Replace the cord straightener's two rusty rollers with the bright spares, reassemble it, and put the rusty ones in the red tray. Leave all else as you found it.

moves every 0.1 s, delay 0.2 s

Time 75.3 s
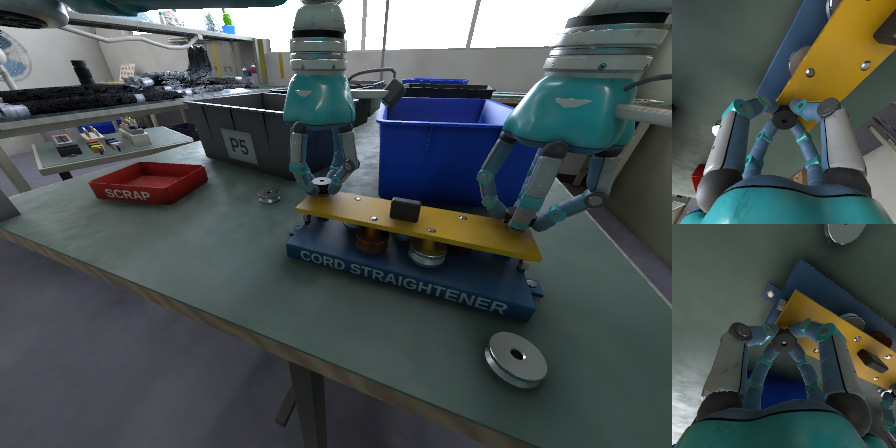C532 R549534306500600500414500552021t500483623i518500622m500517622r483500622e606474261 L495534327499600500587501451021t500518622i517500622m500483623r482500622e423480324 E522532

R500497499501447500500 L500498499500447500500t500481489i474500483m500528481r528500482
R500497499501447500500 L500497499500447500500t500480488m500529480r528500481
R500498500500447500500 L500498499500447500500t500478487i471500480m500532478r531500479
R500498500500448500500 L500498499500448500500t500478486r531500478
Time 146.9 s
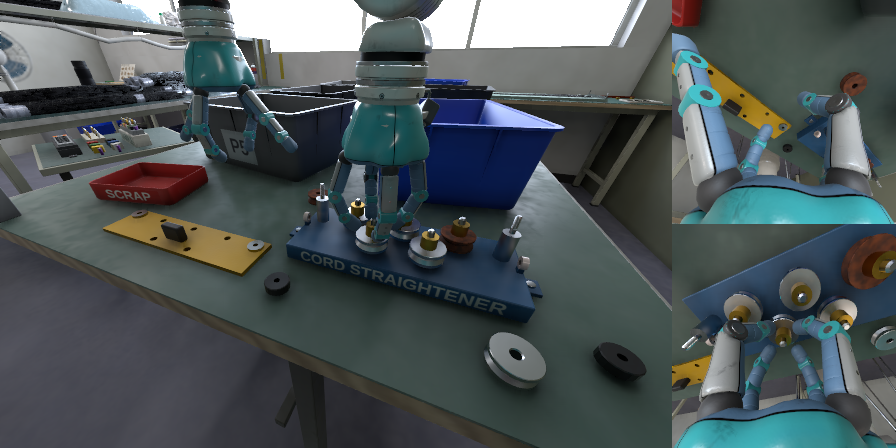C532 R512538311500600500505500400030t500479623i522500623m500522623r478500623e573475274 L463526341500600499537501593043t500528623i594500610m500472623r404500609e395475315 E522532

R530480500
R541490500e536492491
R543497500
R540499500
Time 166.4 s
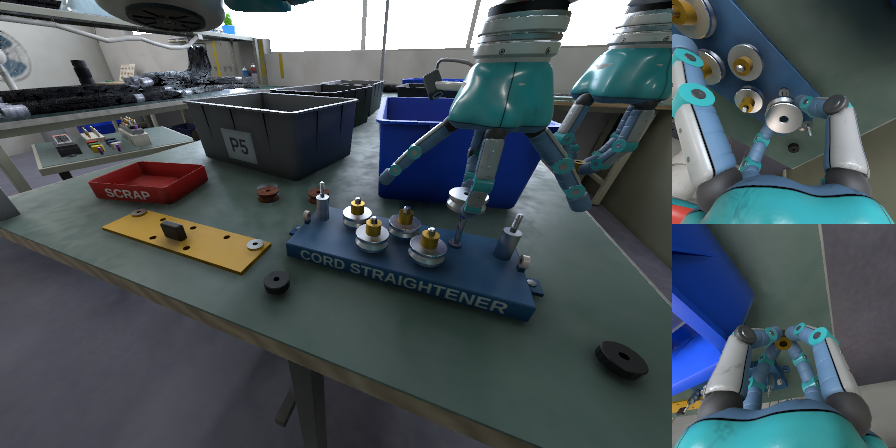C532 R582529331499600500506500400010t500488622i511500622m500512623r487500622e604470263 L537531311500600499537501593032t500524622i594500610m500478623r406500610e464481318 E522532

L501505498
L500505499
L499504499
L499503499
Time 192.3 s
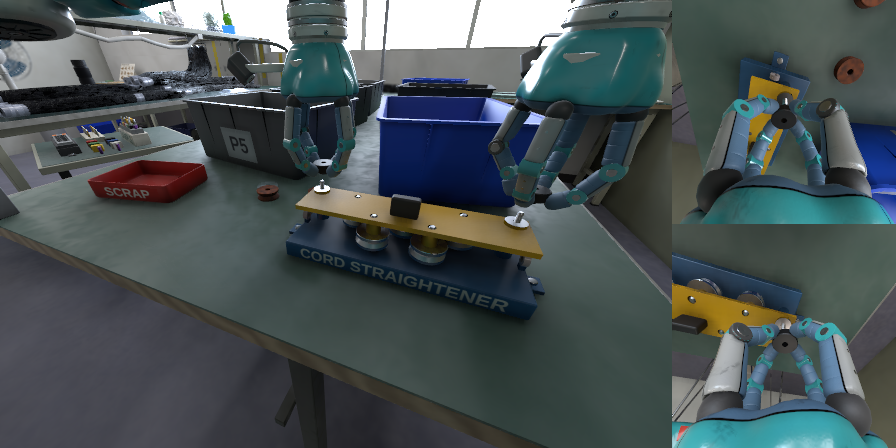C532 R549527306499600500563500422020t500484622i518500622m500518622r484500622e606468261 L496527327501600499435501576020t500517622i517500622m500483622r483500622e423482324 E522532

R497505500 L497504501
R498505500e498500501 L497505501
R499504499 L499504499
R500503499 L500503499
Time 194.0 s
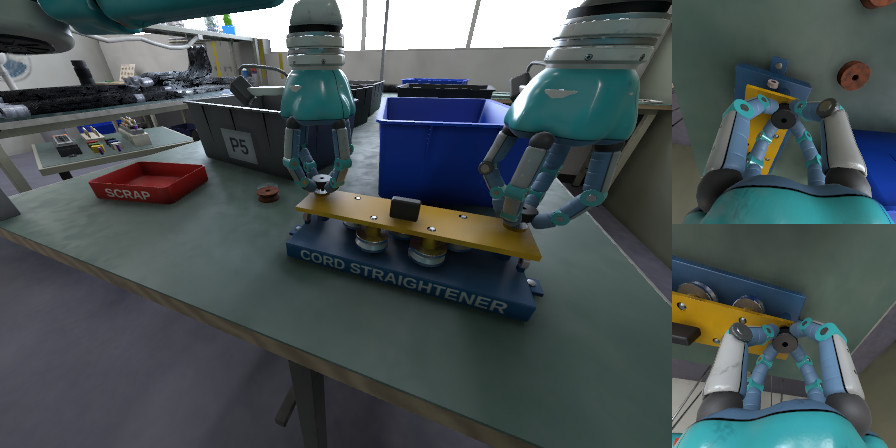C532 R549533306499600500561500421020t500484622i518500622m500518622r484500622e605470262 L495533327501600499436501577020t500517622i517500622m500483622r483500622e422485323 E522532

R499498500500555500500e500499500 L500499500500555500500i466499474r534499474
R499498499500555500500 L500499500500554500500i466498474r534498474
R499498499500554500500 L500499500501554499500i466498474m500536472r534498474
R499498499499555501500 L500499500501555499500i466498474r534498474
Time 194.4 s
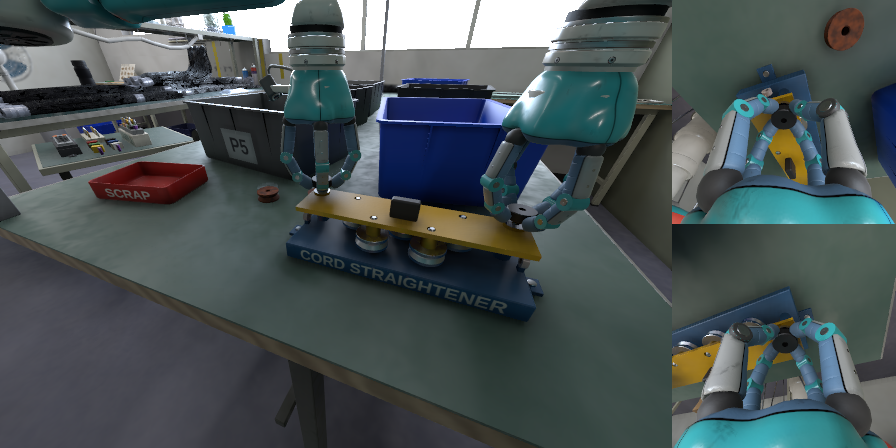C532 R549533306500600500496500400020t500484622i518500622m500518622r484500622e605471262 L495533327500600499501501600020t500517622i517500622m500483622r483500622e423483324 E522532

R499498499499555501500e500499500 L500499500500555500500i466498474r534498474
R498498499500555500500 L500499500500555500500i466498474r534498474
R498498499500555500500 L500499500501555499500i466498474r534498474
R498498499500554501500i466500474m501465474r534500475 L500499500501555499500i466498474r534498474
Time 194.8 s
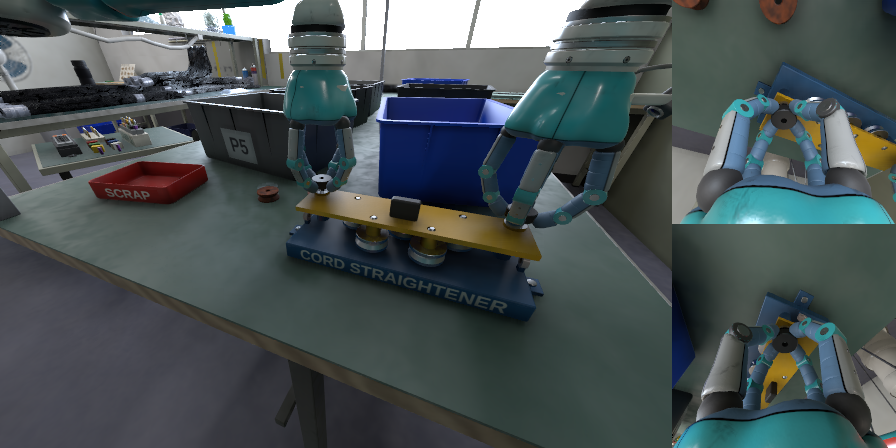C532 R549533306500600500425500434020t500484622i518500622m500518622r484500622e605471262 L495533327499600499573501569020t500517622i517500622m500483622r483500622e423481324 E522532

R498498499500555501500 L500499500500555500500i466498474r534498474
R498498499500555500500e500499500 L500499500500555500500i466498474r534498474
R498498500499555500500m501465474 L500499500501555499500i466498474r534498474
R498498500499555501500m501465474 L499499500501555499500i466498475r534498474
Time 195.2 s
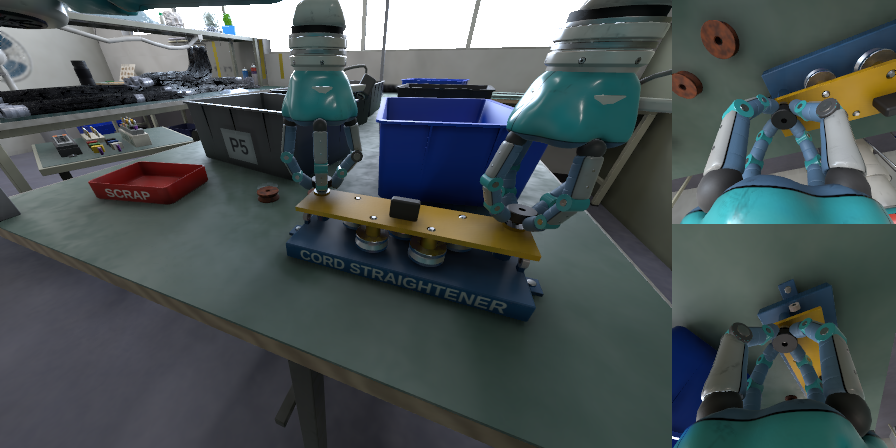C532 R549533306500600501400500508020t500484622i518500622m500518622r484500622e606472262 L495533327499600500600501495020t500517622i517500622m500483622r483500622e423480324 E522532

R498498500500554501500m501465474 L500499500500554500500i466498474r534498474
R498498500501554501500m501465474e500499500 L500499500500555500500i466498474r534498474
R497498500500555500500m501465474 L500499500500555500500i466498474r534498474
R498498500500555500500m501465474 L499499500501555499500i466498475r534498474
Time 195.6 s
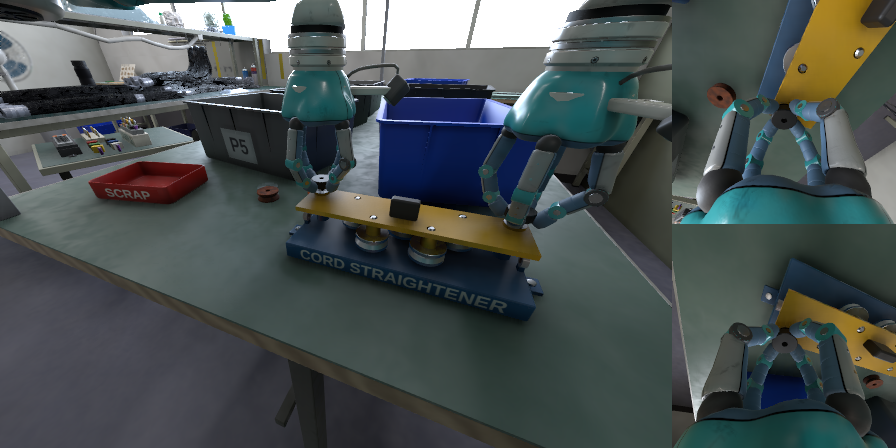C532 R549533306500600500437500577020t500484622i518500622m500518622r483500622e605472262 L495533327499600500566501425020t500517622i517500622m500483622r483500622e423478324 E522532

R498498501500555501500m501465474 L499499500501555499500i466498475r534498474
R498498501500555501500m501465474 L500499500500555500500i466498474r534498474
R498498501500555501500m501465474e500500500 L500499500500555500500i466498474r534498474
R498498501500555500500m501465474 L499499500500555500500i466498474r534498474
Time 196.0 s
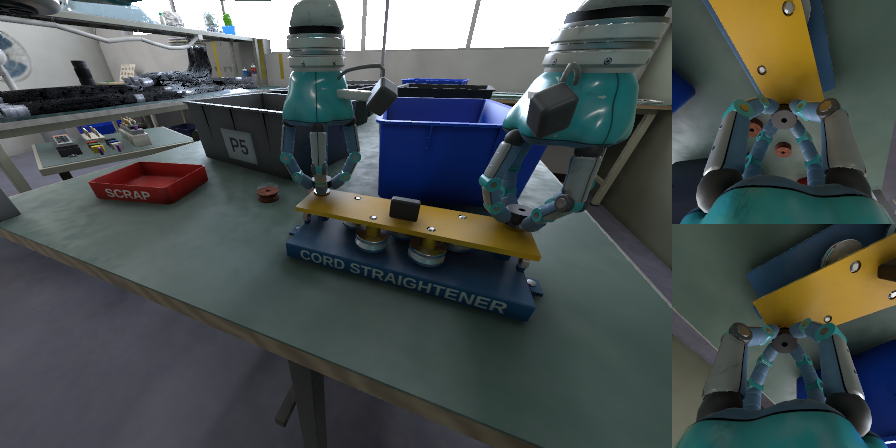C532 R549533306501600500512500599020t500484622i517500622m500518622r483500622e605473262 L495533327500600501491501400020t500517622i517500622m500483622r483500622e422477324 E522532

R498498501501554500500m501465474 L499499500501554500500i466498475r534498475
R499498501501555500500m501465473 L500499500501554500500i466498474m501535472r534498474
R499498501500552500500m501465473 L500499500500552499500i466498474m501535472r534498474
R499498501500532500500m501465473 L500499500500533500500i466498474m501535472r534498474
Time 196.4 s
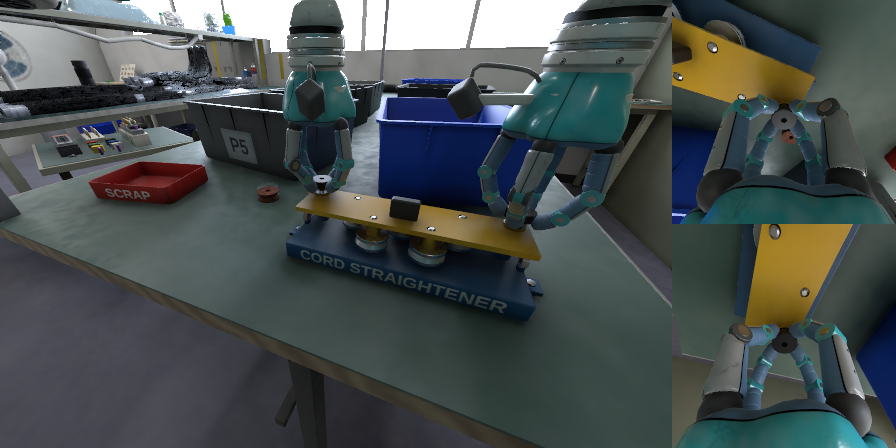C532 R549533306500600499580500561020t500484622i517500622m500518622r483500622e605473262 L495533327500600501422501437020t500517622i517500622m500483622r483500622e422476324 E522532

R499498500501512500500m501465473 L500499500500512500500i466498474r534498474
Rm501465473 Li466498474m501535472r534498474
Rm501465473 Li466498474r534498474
Rt500519488i473500482m501472482r528500482 Lt500481489i473498482m501529481r527498482
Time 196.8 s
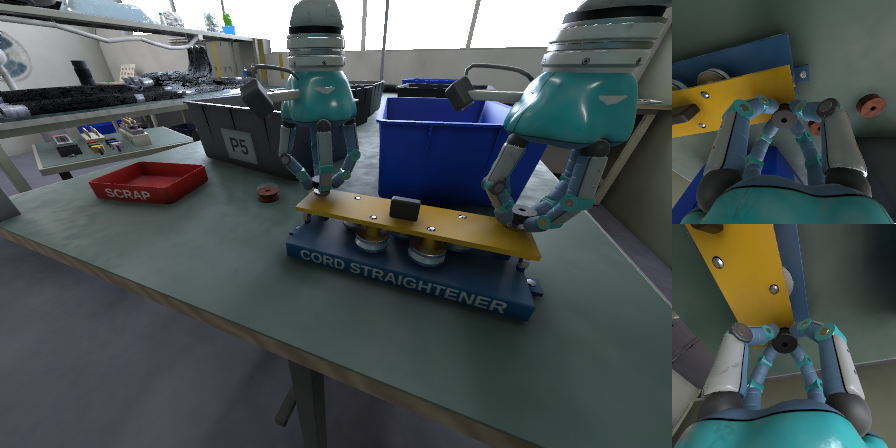C532 R549533306500600500599500515020t500484622i517500622m500518622r483500622e605474262 L495533327500600500402500482020t500517622i517500622m500483622r483500622e422475325 E522532

R500498500500499501500t500507497i490500496m500489496r510500496 Lt500493497i490499495m500511495r510499495
R501498500500497501500t500499500i501500500m500501500r499500500 L500499500500497500500t500501500i501500500m500499500r499500500
R501498500500492500500t500498500i502500500m500502500r498500500e500496500 L500499500500492500500t500502500i502500500m500498500r498500500
R501499500500486499500t500497500i503500500m500503500r497500500 L500500500500486500500t500503500i502500500m500497500r497500500
R500499500501471499500t500497500i503500500m500503500r497500500 L500500499500471500500t500503500i503500500m500497500r496500500
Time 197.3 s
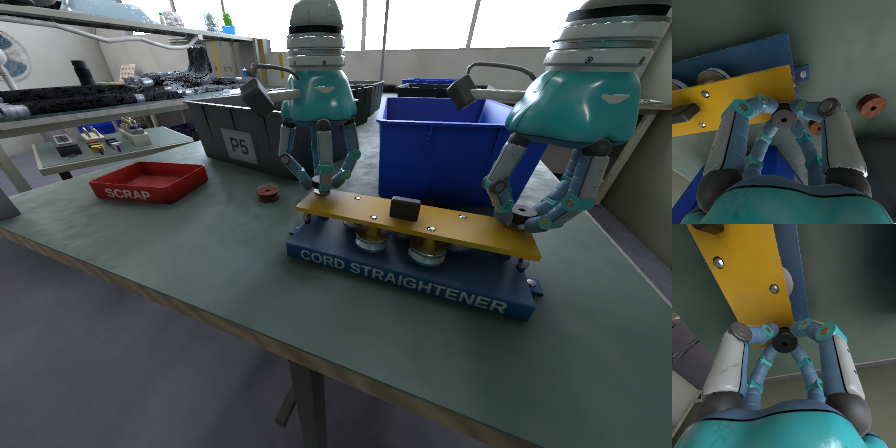C532 R549533306500600500599501517023t500482623i519500622m500519623r482500623e606474262 L495533327501600500402501480023t500518623i518500622m500482623r482500622e422475325 E522532

R500499499501456500500t500495500i504500500m500504500r495500500 L500499499500456500500t500505500i504500500m500495500r495500500
R500499499500449500500 L500498499500449500500i505500500m500495500
R500499499500448500500t500497500i503500501m500503500 L500498499500448500500i503500500e499500500
R499499499500448500500 L500499499500448500500r498500500
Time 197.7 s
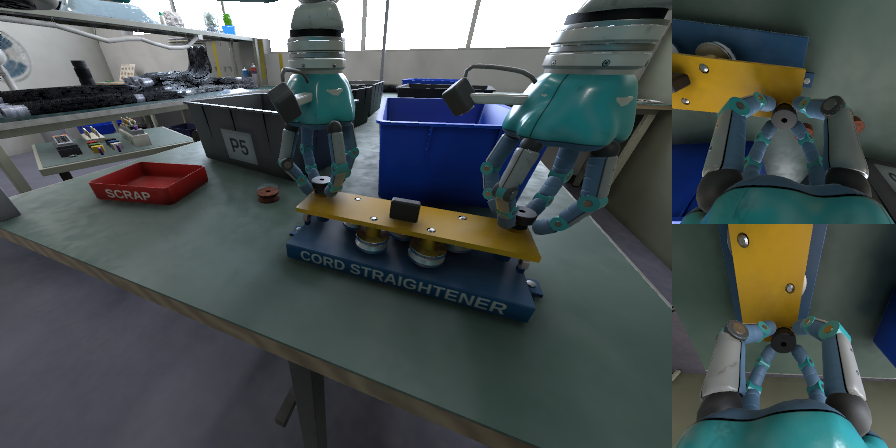C532 R549534306500600500584500555031t500478623i522500622m500522623r478500623e606474262 L495533328500600501418501443030t500523623i522500623m500479623r478500622e422476324 E522532

R500498499500448500500e499497501 L499498499500448500500r499500500
R500498500501448500500 L499499499500448500500r499500500
R500498500501448500500 L499498499500448500500r499500500
R499499499500448499500 L500498499500448500500r500500501
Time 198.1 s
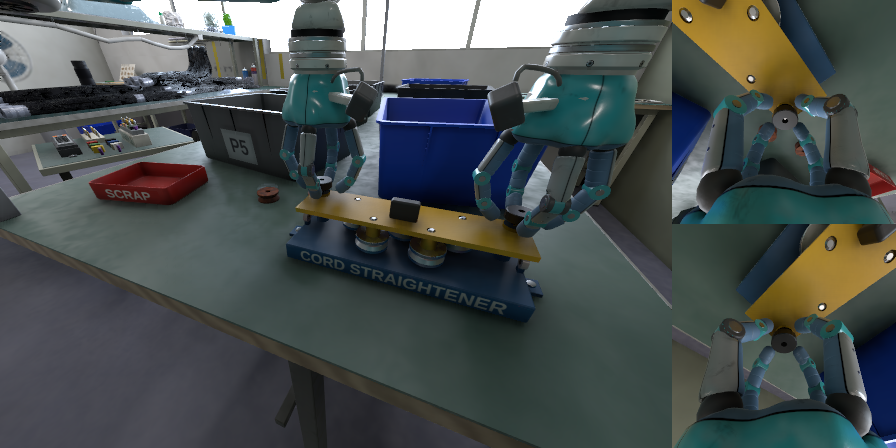C532 R549534306500600499523501597036t500475623i525500623m500525623r475500623e605473262 L495533327500600501480501402037t500525623i525500623m500475623r475500622e423477324 E522532

R499499499500448499500e500497500 L500499499500448500500
R499498499501447500500 L500499499499447500500
R500498499501447500500 L500499499499448500500
R500499499500448500500 L500499499500448500500
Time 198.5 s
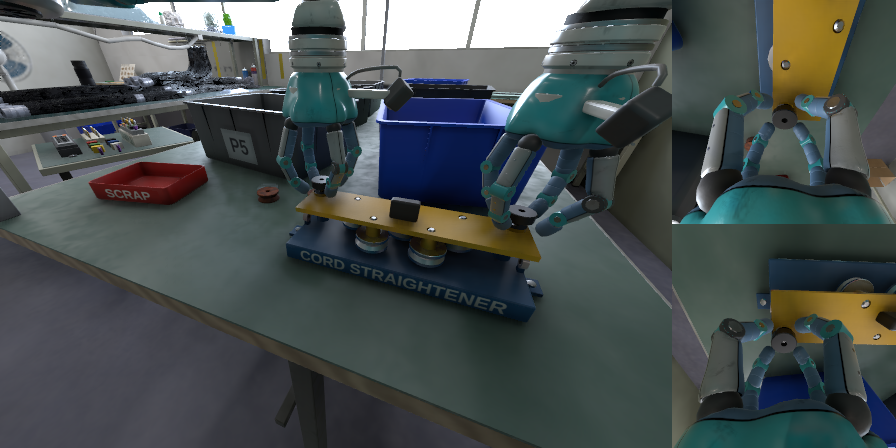C532 R549534306500600500457500591036t500475623i525500623m500525623r475500623e605472262 L495533327499600501545501411037t500525623i525500623m500475623r475500623e423478324 E522532

R500499499500448499500 L500499500500447500500
R500499499500448499500e500497500 L500498500500448500500
R500498499500448500500 L500498499500448500500
R500498500500448500500 L499499499500448500500
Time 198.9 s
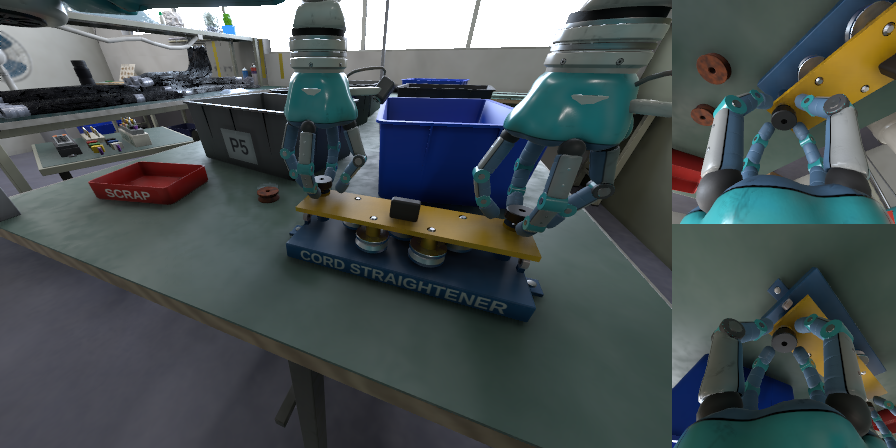C532 R549533306500600500403500526036t500475623i525500623m500525623r475500623e606472262 L495533327499600500597501477037t500525623i525500623m500475623r475500623e423480324 E522532

R500499499501448500500 L499499499500448500500
R499499499501448500500 L499498499500448501500
R499498499500447500500e500497500 L500498499500448501500
R500498499500447499500 L500499499500447500500e500501500
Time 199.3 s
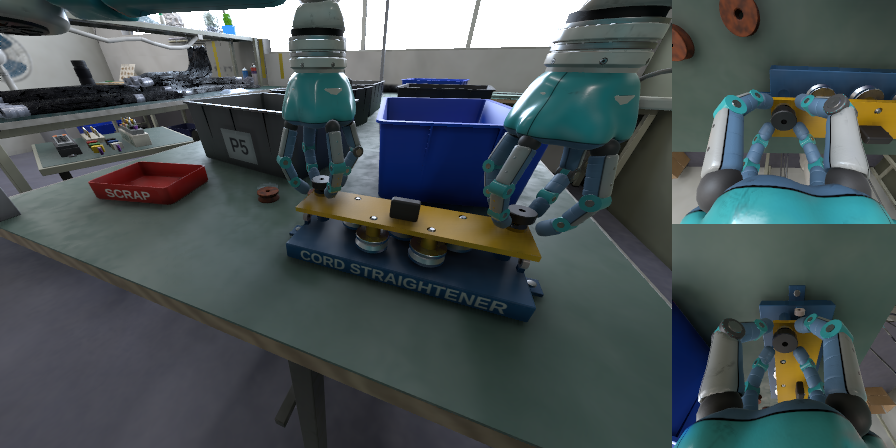C532 R549533306500600500412500452036t500475623i525500623m500525623r475500623e606472262 L495533328500600499586501551037t500525623i525500623m500475623r475500623e423481324 E522532

R500499500501448500500 L500499499500447500500
R500499500501448500500 L500498499500448500500
R500498499501452500500 L500498500500452500500
R499498499500469500500 L499499499500470500500
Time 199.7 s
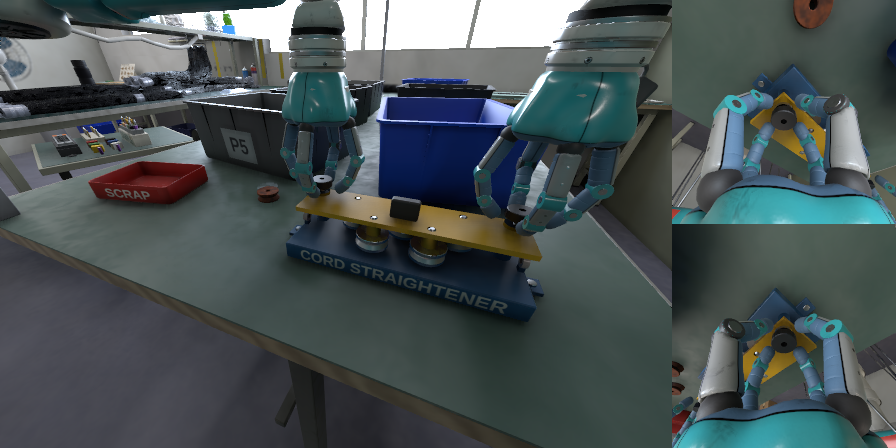C532 R549533306500600500462500407036t500475623i525500623m500525623r475500623e606471262 L495533327500600499535501594037t500525623i525500623m500475623r475500623e423482324 E522532

L499499499500489500500
L500499499500498500500
hold
Rt500504500i495500500m500496500r505500500 Lt500497500i497500500m500504500r505500500
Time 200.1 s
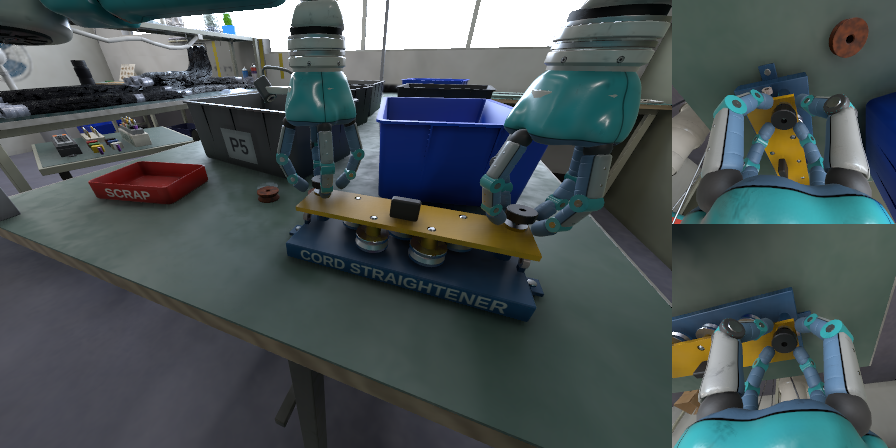C532 R549533306499600500517500401036t500475623i525500623m500525623r475500623e606471262 L495533327500600499480501598037t500525623i525500623m500475623r475500623e423483324 E522532

R500499499500501500500t500505500m500495500 L500498500500501500500t500496500i496500500
R500499499500502500500i494500500r505500500 L500498500500502500500t500496500m500504500r506500499
R500499499500503500500t500505500i494500500m500495500r506500500 L500498499500504500500t500496500i496500500m500505500r506500499
R500498499501504500500t500505500i494500500m500495500r506500500 L500499499500505500500t500496500i496500500r505500500
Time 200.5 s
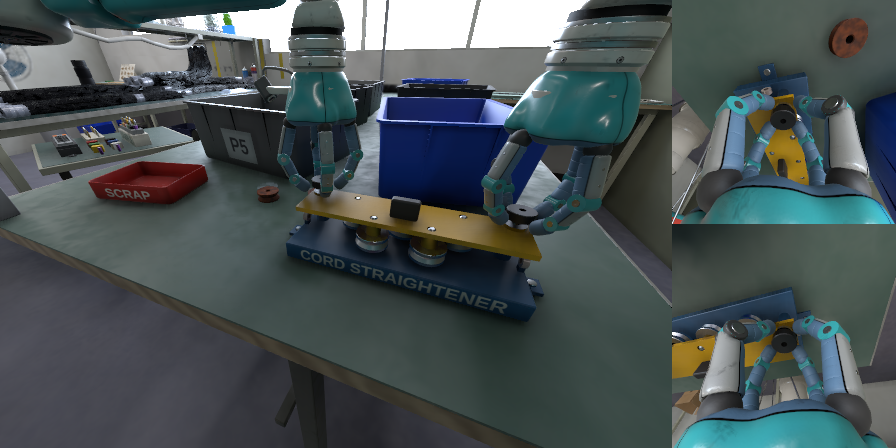C532 R549533306499600499516500401029t500479623i521500623m500522623r479500623e606471262 L495533328500600499481501598031t500522623i522500623m500478623r479500623e423483324 E522532

R500498499500507500500t500503500i499500499m500495500r501500499 L499499499500507500500t500496500i496500500m500505500r504500500
R500499499500513500500t500505498i491500496m500493497r509500496e500497500 L499499499500512500500t500496500i501500500m500500499r499500500
R500499499500528500500t500514492i478500488m500480489r522500488 L499499499500527500500t500496498i493500497m500508496r508500496
R500498500500543500500t500522486i468500478m500470479r532500478 L500499499500543500500t500487493i480500489m500521489r521500488
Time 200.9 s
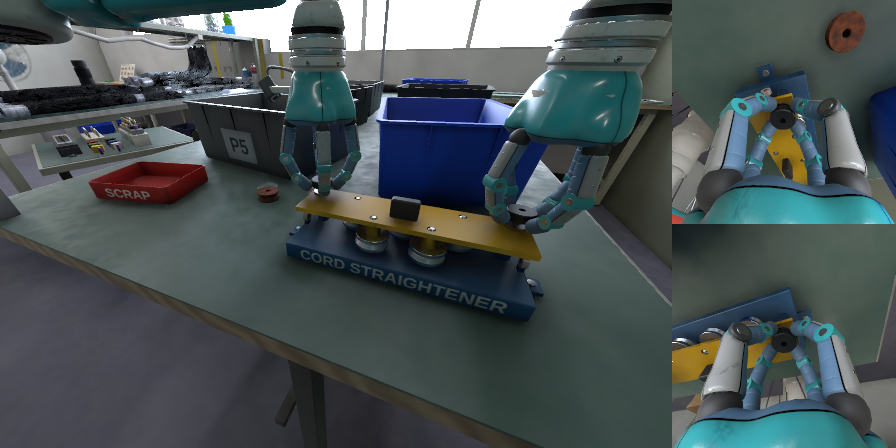C532 R549533306499600500507500400024t500481624i519500624m500519624r480500624e606471262 L495533328500600499490501599025t500519623i520500623m500481624r482500624e423483324 E522532

R499498500500550500500t500523485i467500476m500468477r534500476 L500499499501550499500t500480487i469500481m500531480r532500479
R499498499500552500500 L499498499501552499500t500478486i469500479m500533478r533500477
R499498499500552500500m500469478e500498500 L499498499500552500500i469500479m500532478
R499498500499553500500 L499498500500553500500
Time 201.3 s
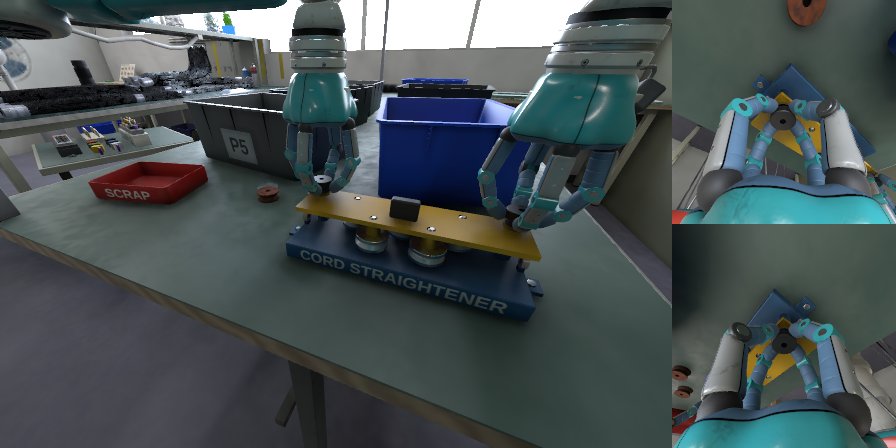C532 R549534306500600500448500414021t500483622i517500623m500518622r483500623e606471262 L495533327500600499549501587021t500517622i518500622m500482622r484500622e423482324 E522532

R499497500499553500500 L499498500500553500500t500479487
R499497500500552500500 L499498500501552500500
R499498500501552500500 L499498500501552499500
R499498500500552500500e500499500 L499497500501552499500
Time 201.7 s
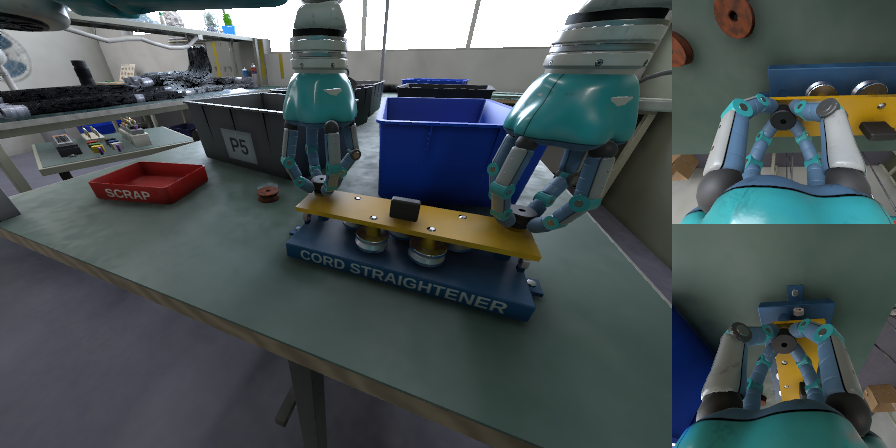C532 R549534306500600500403500475021t500483622i517500623m500518622r483500623e605471262 L495533327499600499596502528021t500516622i518500622m500482622r484500622e423480324 E522532

R500497500500552501500 L500498500500552500500
R500497500500552500500 L500498501500552500500
R500498500500552500500 L500497501501552499500
R500498500500553500500 L500497501501552499500
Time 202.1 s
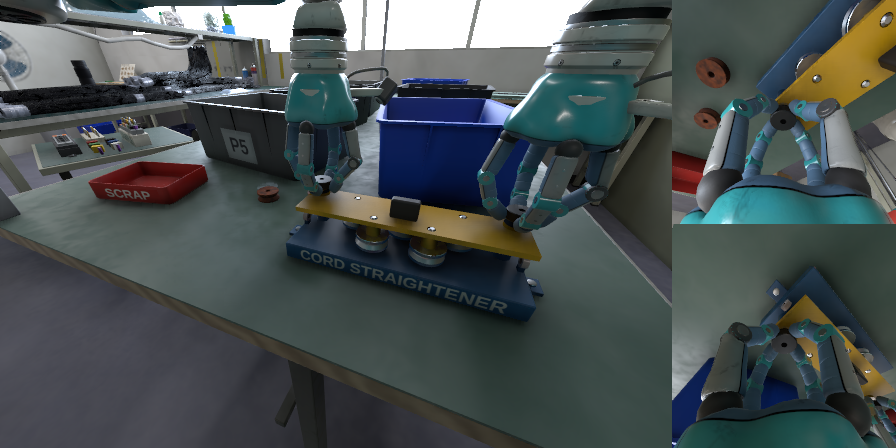C532 R549534306500600500413500549021t500483622i517500623m500518622r483500623e606472262 L495533327499600500589501454021t500517622i518500622m500482622r484500622e423479324 E522532

R500497500500553500500e500499500 L500498501501552500500
R500498500500552500500 L500498501501553500500
R500498500500552500500 L500497500500552499500
R500497500500553501500 L501497500500552499500
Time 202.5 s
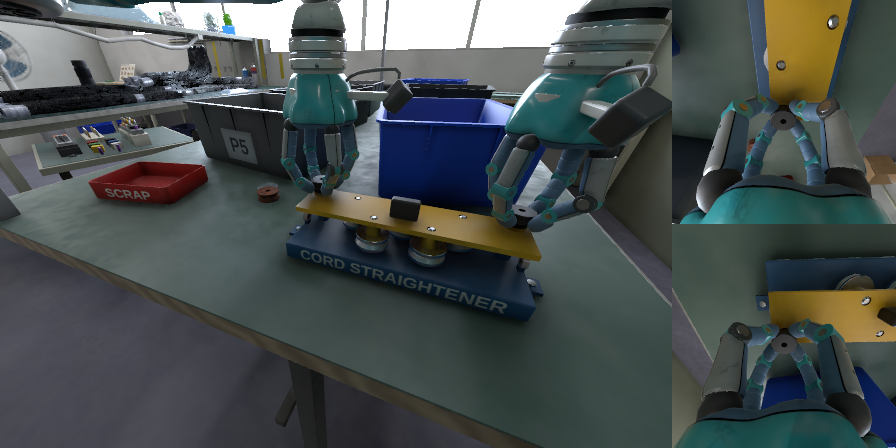C532 R549534306501600500471500596021t500483622i517500623m500518622r483500623e605472262 L495533327499600501532501405020t500517622i518500622m500483622r484500622e423478324 E522532

R500497500500553501500e500499500 L501498500501553499500
R500498500500552500500 L501497500501553500500
R500498500500552500500 L501497500500552500500
R500497500500553500500 L501497500500552500500
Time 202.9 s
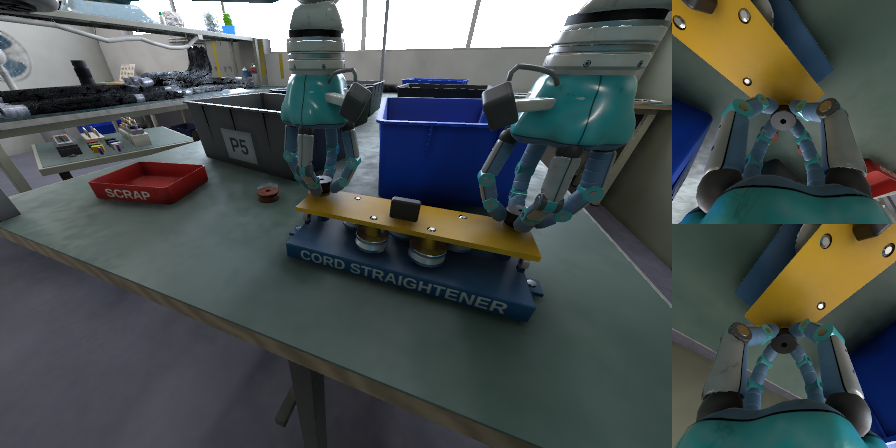C532 R549534306500600500546500589021t500483622i517500623m500518622r483500623e606473262 L495534327500600501457501410021t500517622i518500622m500483622r484500622e422477324 E522532

R501497500500552500500 L501497500500552499500
R501497500500549500500e500499500 L501497500501549499500
R500497500500531500500 L501497500501531499500
L501497499500512500500m499531479
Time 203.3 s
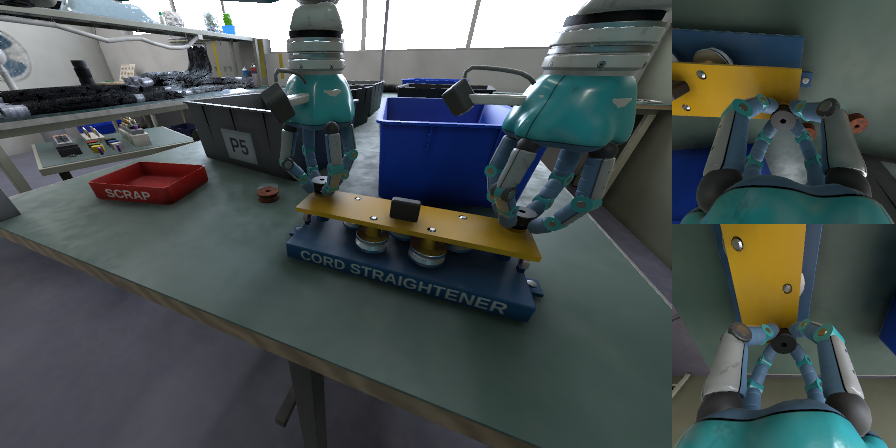C532 R549534306500600499595500533021t500483622i517500623m500517622r483500623e605474262 L495534327500600500407500464021t500517622i518500622m500483622r484500622e422476324 E522532

R500497499501502500500
hold
hold
R500497500500498500500t500517490i474500484m500475485r526500484 L501497499500498499500t500483491i476500486m499525486r525500485
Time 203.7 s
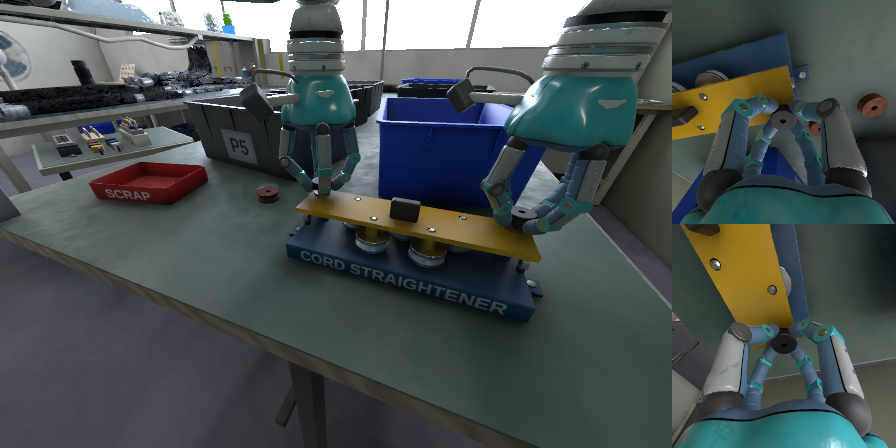C532 R549534306500600500599500514021t500483622i517500623m500518622r483500623e605474262 L495534327500600500401500483021t500517622i518500622m500483622r484500622e422475324 E522532

R500497500500497500500t500506497i490500496m500491496r510500496 L501497499500497499500t500494497i491500496m500509496r509500496
R500497499500493500500t500499500i501500500m500501500r499500500 L501497499500493500500t500501500i501500500m500499500r499500500
R500498499500486500500t500498500i502500500m500502500r498500500 L501498499500486500500t500502500i502500500m500498500r498500500
R500498499500470500500t500497500i503500500m500503500r498500500 L501498499500470500500t500503500i503500500m500497500r497500500
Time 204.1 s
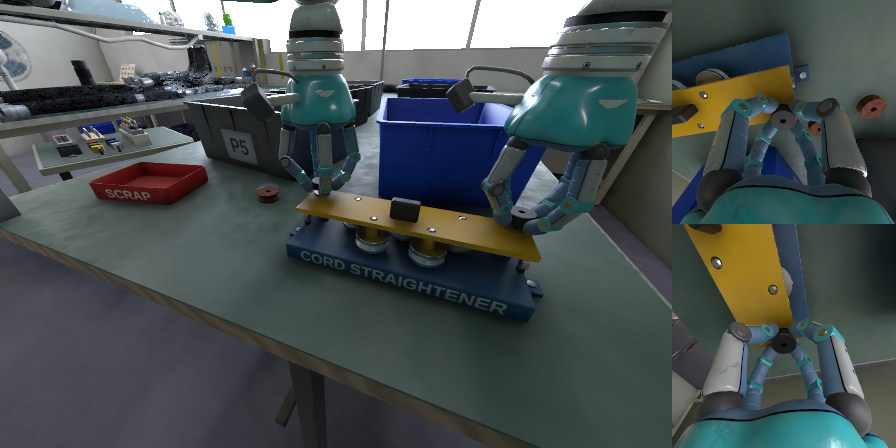C532 R549534306500600500599500517022t500482623i517500623m500518623r482500623e606474262 L495534327501600500402501480022t500518622i519500622m500482623r483500623e422475324 E522532

R500498499500456500500t500497500i504500500m500504500r497500500 L500498499500456500500t500503500i503500500m500496500r497500500
R500499499501450500500t500495500i506500500m500505500r495500500 L500499499500449500500t500504500i504500500m500496500r494500500
R500499499501448500500e499497501 L499499499500448500500t500504500m500496500
R500499499500447499500 L499499499500448500500
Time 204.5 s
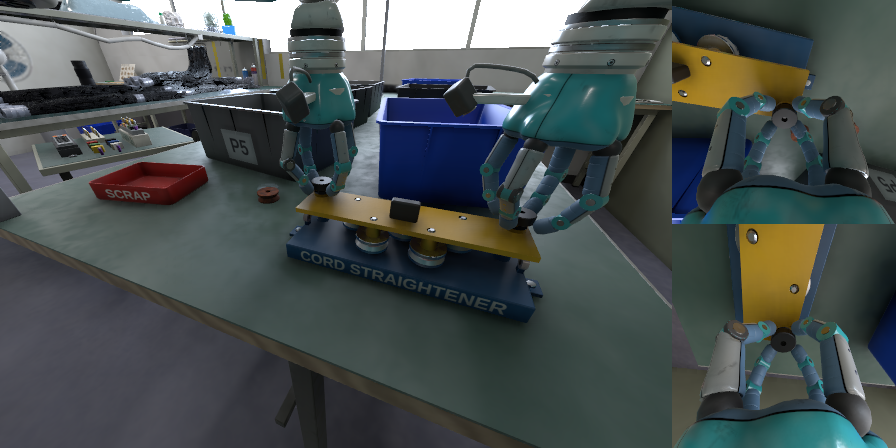C532 R549534306500600500579500561030t500478623i521500623m500522623r478500623e605474262 L495533328501600501423501436030t500522623i522500623m500478623r479500623e423476324 E522532

R500499499500447499500 L499499499500447500500t500501500
R499499499500447500500 L500499499500447500500
R499498499500448500500 L500498499500448500500
R500498499501448500500e499497501 L500498499499448500500
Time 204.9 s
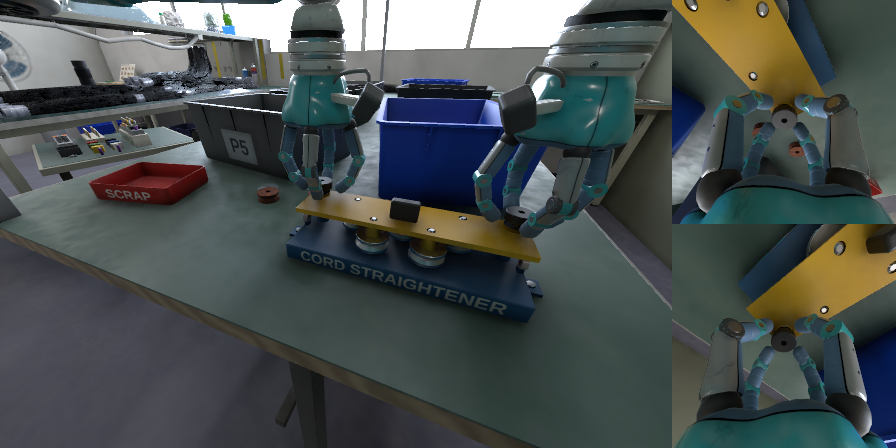C532 R549534306500600500513500599036t500475623i525500623m500525623r475500623e605473262 L495534327500600501490501401036t500525623i525500623m500475623r475500623e423477324 E522532

R500499499501447500500 L500499499499447500500
R500499499500448500500 L500499499500448500500
R500499499500448500500 L500498500500448500500e499500500
R499498500500448500500 L499498500500448500500
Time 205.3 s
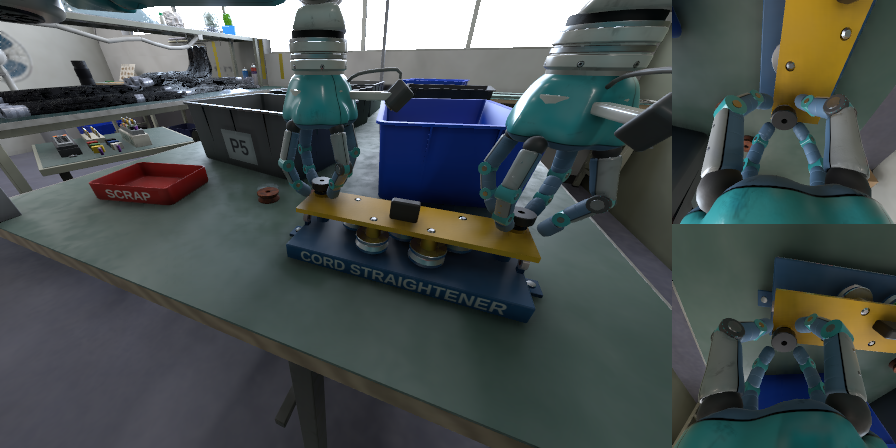C532 R549534306500600500440500580036t500475623i525500623m500525623r475500623e606472262 L495534327499600500562501421036t500525623i525500623m500475623r475500623e423479324 E522532

R499498499501447499500 L499498500500447500500
R499498499501447499500e499497501 L500499499500447500500
R500499499500448500500 L500499499500447500500
R501499499500448500500 L500499499500448501500
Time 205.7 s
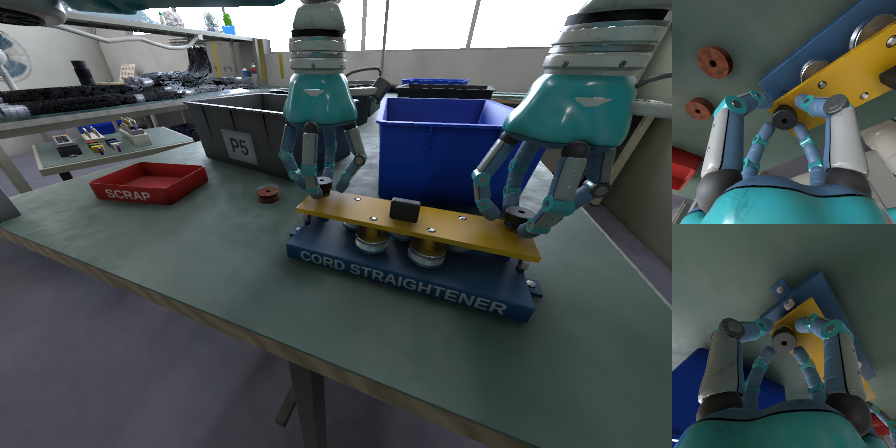C532 R549534306500600500401500516036t500475623i525500623m500525623r475500623e605472262 L495533328499600500599501486036t500525623i525500623m500475623r475500623e423479324 E522532

R500499499500448500500 L500498499499448500500
R500498499501447500500e500497500 L499498499499447500500
R499498499501447500500 L499499499500447500500
R499498499501448500500 L500499499500448501500
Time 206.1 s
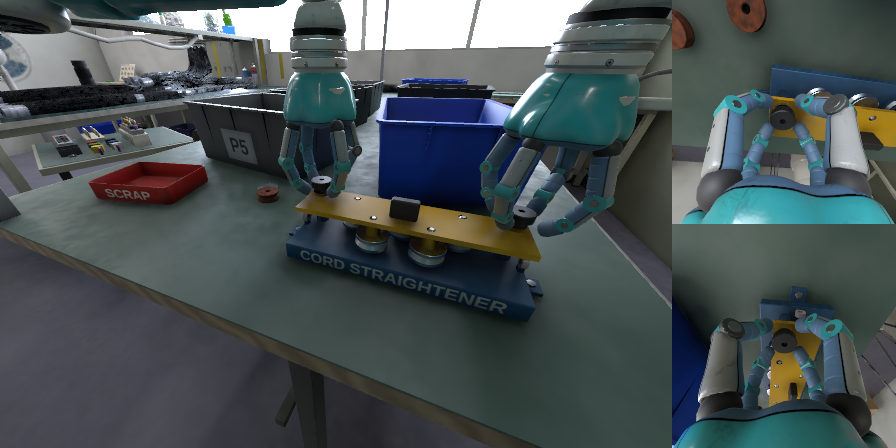C532 R549534306500600500418500443036t500475623i525500623m500525623r475500623e606472262 L495533328500600499580501560036t500525623i525500623m500475623r475500623e423481324 E522532

R500499500500448499500 L500499499500448500500
R500499500500447499500 L500498499500448500500
R499498499501451500500 L499498499500451500500
R500498499501469500500e499497501 L500498499500469500500
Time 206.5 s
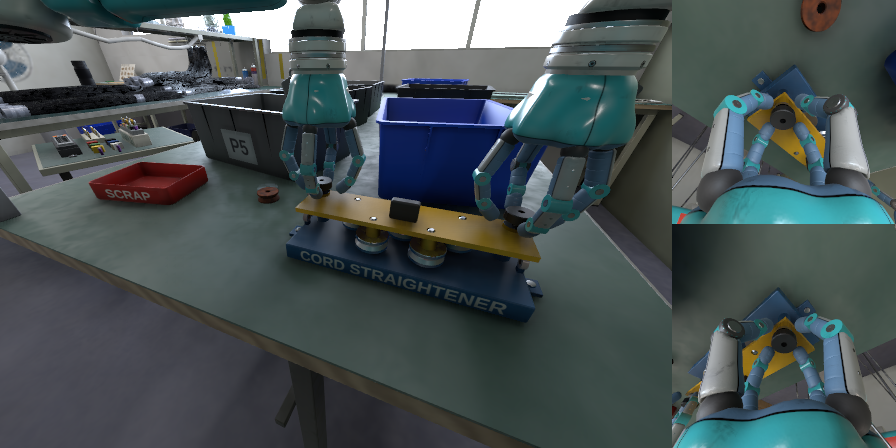C532 R549534306500600500480500402036t500475623i525500623m500525623r475500623e605471262 L495533327500600499516501599036t500525623i525500623m500475623r475500623e423483324 E522532

R500499499500488500500 L500499499500488500500
hold
hold
R500498499500501500500t500503501i495500500m500497501r505500500 L500498499500501500500t500496500i497500500m500503500r504500500
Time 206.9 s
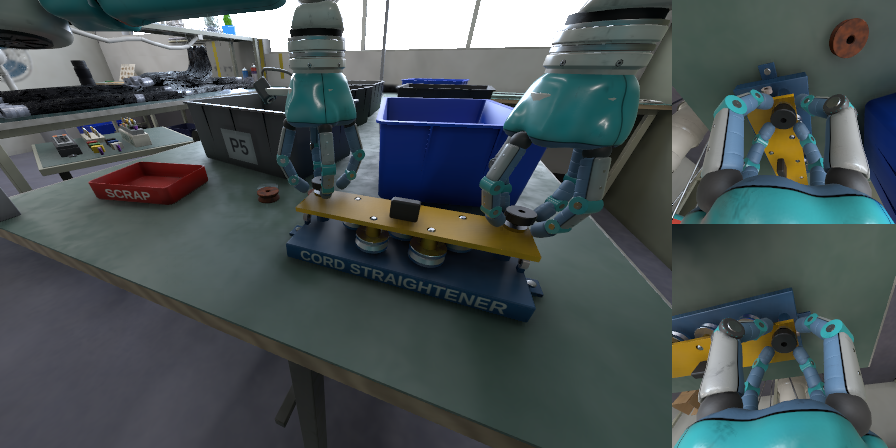C532 R549534306500600500518500402036t500475623i525500623m500525623r475500623e605471262 L495533327501600499479501598036t500525623i525500623m500475623r475500623e423484323 E522532

R500498499500503500500t500504501i494500500m500496501r506500500 L499498500500503500500i496500500m500504500r505500500
R500498500500504500500t500505500m500495500r506500500 L499498500500504500500t500496500
R500499500500504500500t500506500i494500500m500494500r506500500 L500499499500504500500t500496500i496500500m500504500r505500500
R499499499500506500500t500506500i494500500m500494500r506500500 L500499499500506500500t500496500i496500500m500504500r505500500
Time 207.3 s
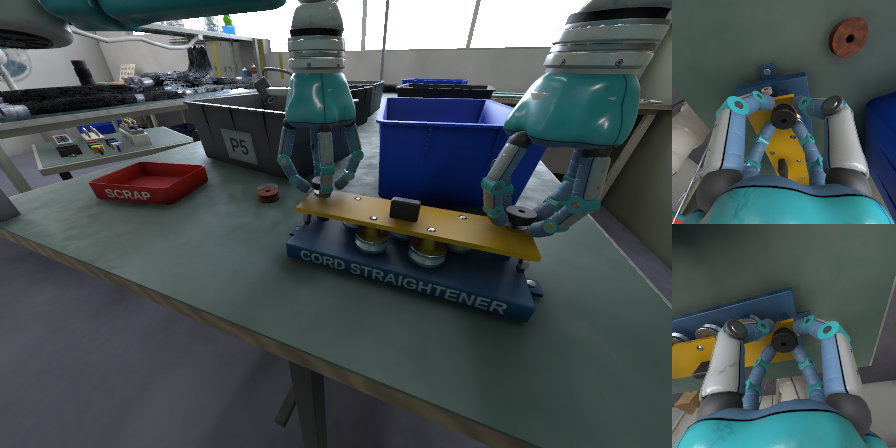C532 R549533306500600500516500401031t500478624i521500624m500523624r479500624e605471262 L495533328500600499482501598030t500522623i522500623m500478623r478500623e423484323 E522532

R500499499500512500500t500506500i494500500m500499500r501500500 L500499499500512500500t500496500i496500500m500504500r505500500
R500499499500528500500t500506497i491500496m500491496r510500496 L500498499501528500500t500501500i501500500m500504500r501500500
R500499499500543500500t500514491i478500487m500478487r523500487 L500498499501543500500t500492496i488500495m500512495r513500494
R499499499500550500500t500522485i468500477m500467478r534500477 L500499500500551500500t500482490i476500486m500524486r525500485
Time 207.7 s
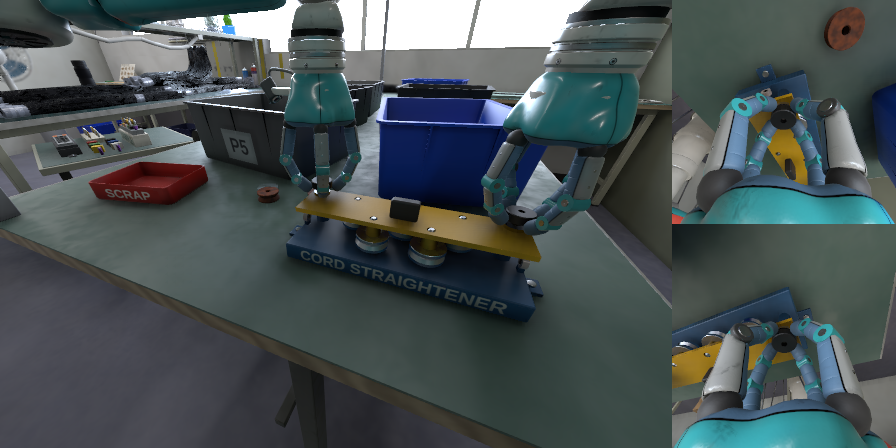C532 R549533306500600500501500400025t500482625i518500625m500520624r480500625e605471262 L495533327500600499496501600025t500519623i520500623m500481623r481500624e423484323 E522532

R499499499500552500500t500523484i467500475m500466476r535500474e500499500 L499499500500552500500t500476485i467500477m500532477r533500476
R499498499500553500500t500522486i468500476m500467477r534500476 L499498500500552499500
R499498499500553500500r533500476 L500498500500552499500i469500479
R499498500500553500500 L500498500501553500500t500479487r531500478
